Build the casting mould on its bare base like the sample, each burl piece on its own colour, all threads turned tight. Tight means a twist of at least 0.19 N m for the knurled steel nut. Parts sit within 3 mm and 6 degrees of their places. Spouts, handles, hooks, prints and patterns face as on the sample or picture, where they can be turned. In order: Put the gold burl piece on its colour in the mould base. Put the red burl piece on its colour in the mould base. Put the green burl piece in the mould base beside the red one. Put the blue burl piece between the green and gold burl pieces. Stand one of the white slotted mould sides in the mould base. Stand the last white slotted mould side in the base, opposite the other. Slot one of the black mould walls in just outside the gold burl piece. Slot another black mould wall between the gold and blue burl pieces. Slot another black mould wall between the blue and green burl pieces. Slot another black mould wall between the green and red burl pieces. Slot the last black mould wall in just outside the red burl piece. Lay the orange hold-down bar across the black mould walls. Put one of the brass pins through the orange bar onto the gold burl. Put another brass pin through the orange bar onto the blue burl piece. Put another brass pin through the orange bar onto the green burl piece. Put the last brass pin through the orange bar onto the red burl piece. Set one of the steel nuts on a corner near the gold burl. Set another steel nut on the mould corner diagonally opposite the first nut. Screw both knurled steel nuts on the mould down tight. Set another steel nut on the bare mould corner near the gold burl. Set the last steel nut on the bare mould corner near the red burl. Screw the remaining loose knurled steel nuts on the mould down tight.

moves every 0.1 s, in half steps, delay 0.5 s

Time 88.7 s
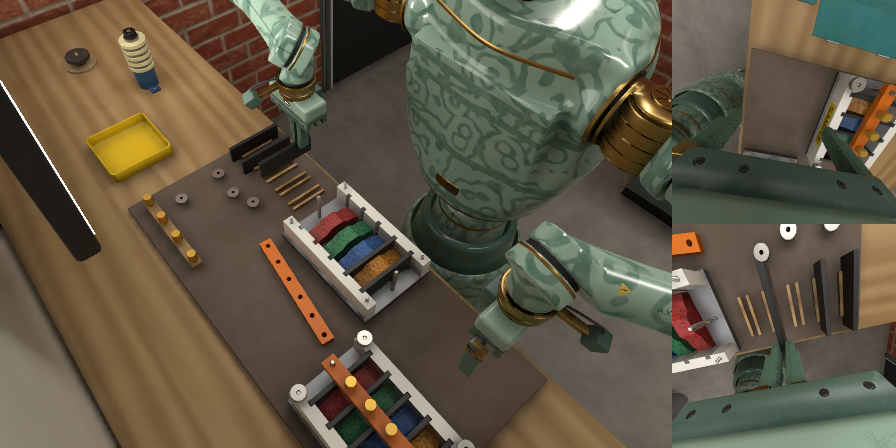C555 R489672415499600500436500577007e460618485 L561664311500600500423500436110e630613293

R561478418
R561482418
R560486420
R549504434
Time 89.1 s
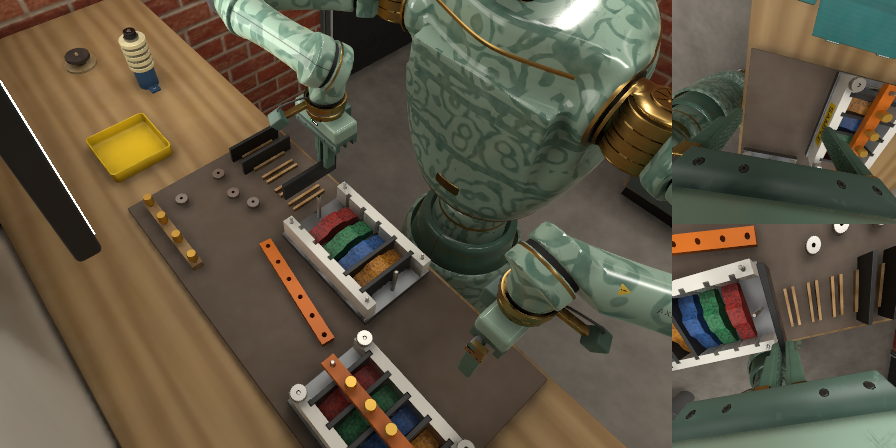C555 R502667398500600500436500577007e457617458 L561664311500600500423500436110e630613293

R531530458
R514544480
R504536495
R500524500
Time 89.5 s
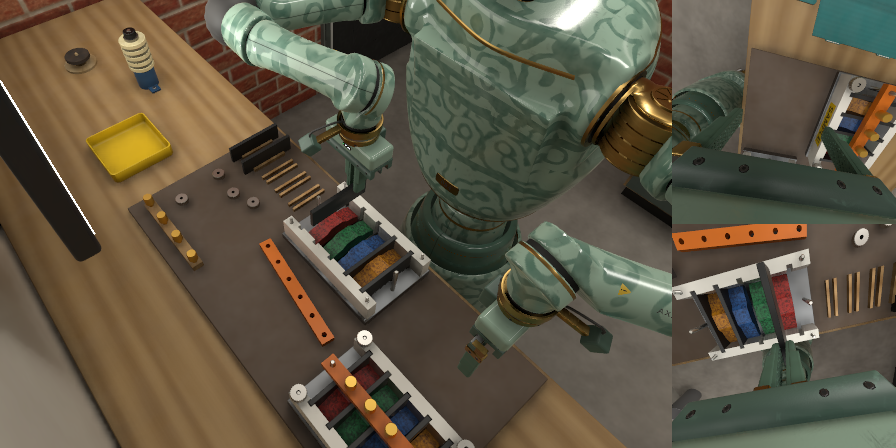C555 R516663380500600500436500577007e462615433 L561664311500600500423500436110e630613293

R500514500
hold
R499502502
hold
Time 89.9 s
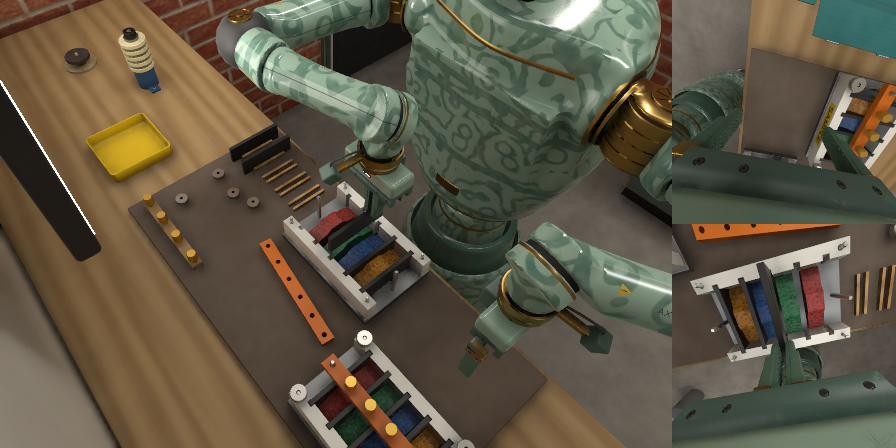C555 R522669372500600500436500577007e468618421 L561664311500600500423500436110e630613293

hold
hold
R500504500
R500510500
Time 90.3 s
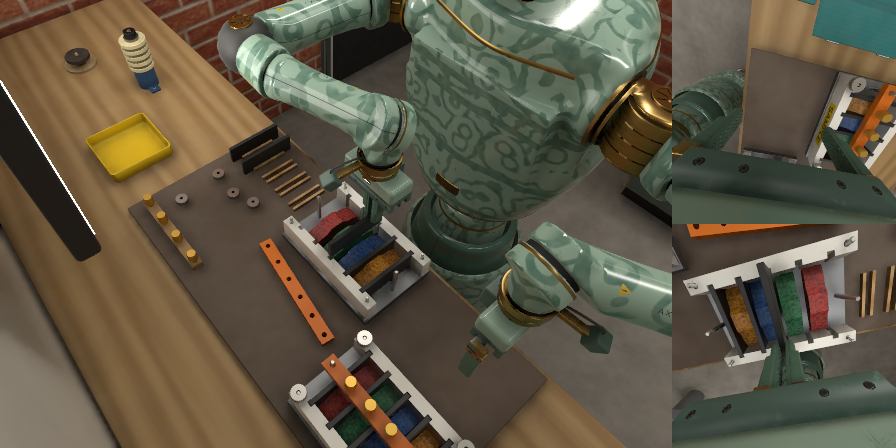C555 R522672372500600500436501577007e468620421 L561664311500600500423500436110e630613293

R500514500
R502516501
R502524501
R502532501
R500534500
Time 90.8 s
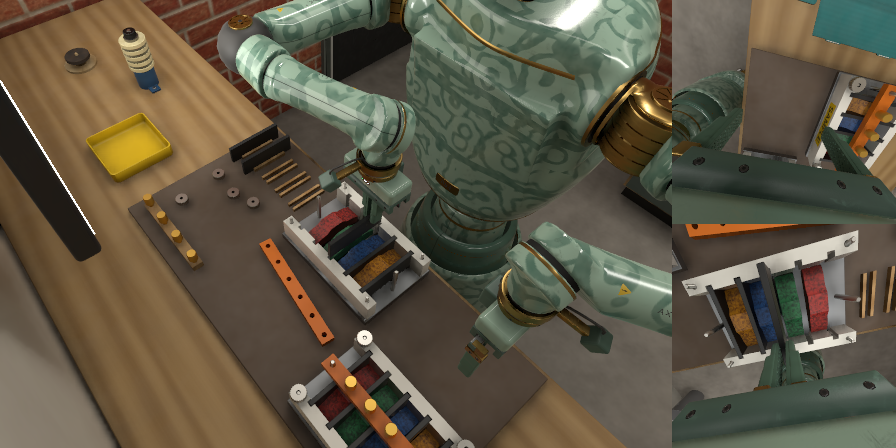C555 R521673372500600500436501577007e467621422 L561664311500600500423500436110e630613293

R500530500
R502522501
R500516503
hold
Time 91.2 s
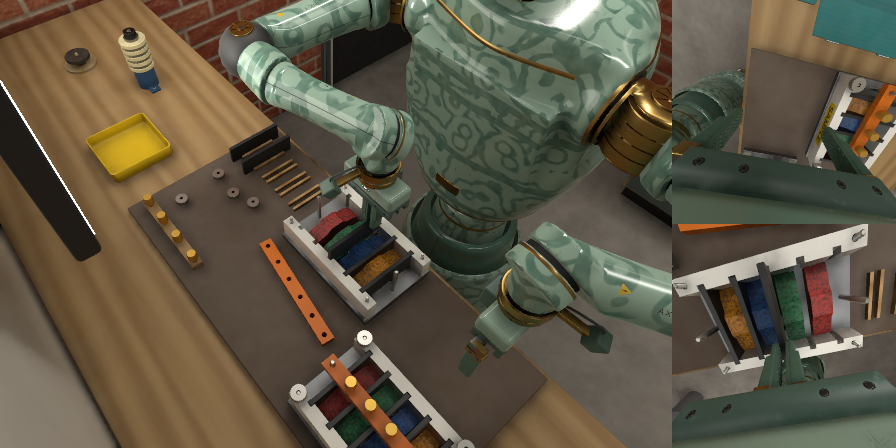C555 R521677372500600500436500577007e468623422 L561664311500600500423500436110e630613293

hold
R500500500500500500513
hold
hold
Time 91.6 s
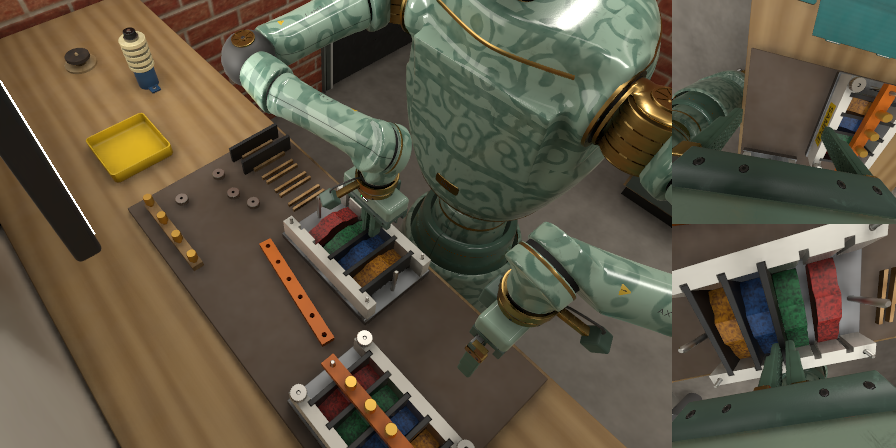C555 R521683372500600500436500577007e468627422 L561664311500600500423500436110e630613293

hold
R502498501
R502490501
R502476501
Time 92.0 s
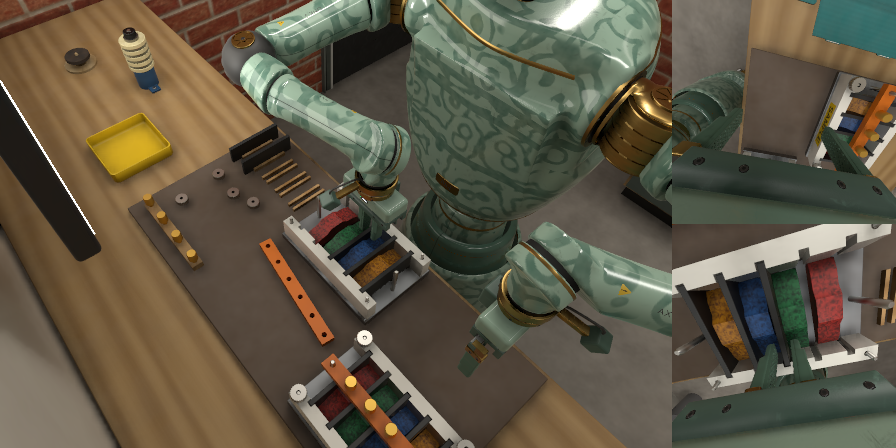C555 R521684372500600500436501577020e468628422 L561664311500600500423500436110e630613293

R498458506
R489444517
R469454539
R451474564
R440492580
R437500586
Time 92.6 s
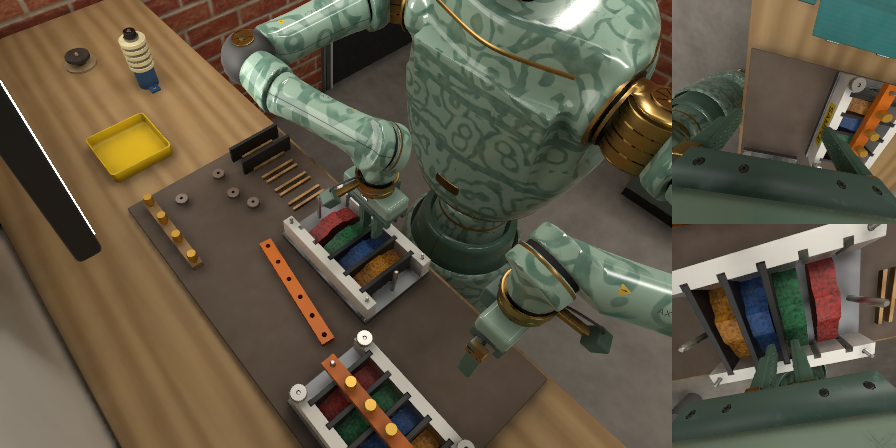C555 R521682372501600500436501577020e468626422 L561664311500600500423500436110e630613293

R437504586
R437504586
R437504586
R437504586
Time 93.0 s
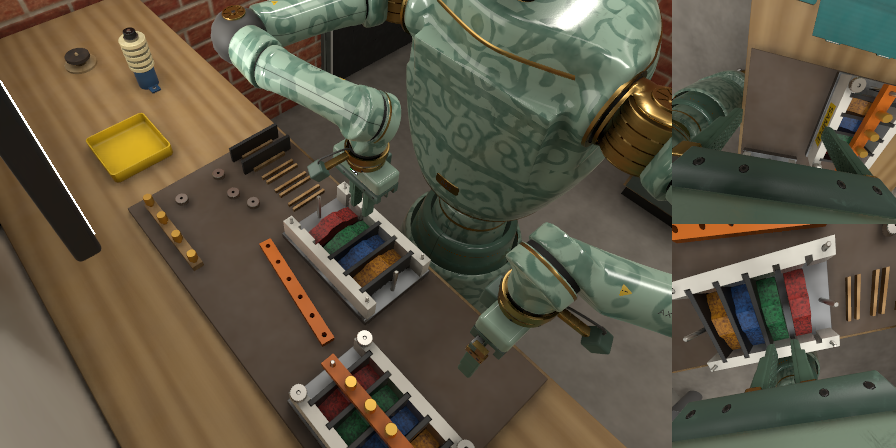C555 R515673380500600499436501577020e463621431 L561664311500600500423500436110e630613293

R436506585
R436506585
R436504585
R439504582
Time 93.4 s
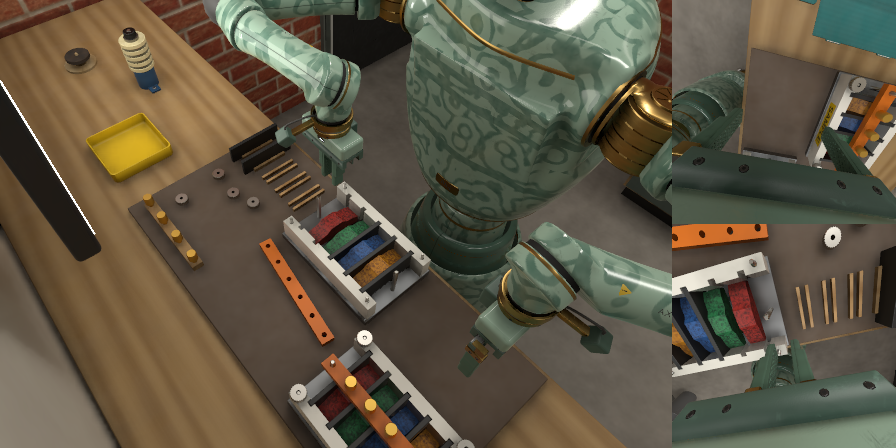C555 R501673398500600499436501577020e457619456 L561664311500600500423500436110e630613293

R448510571
R456518557
R473522535
R487520515
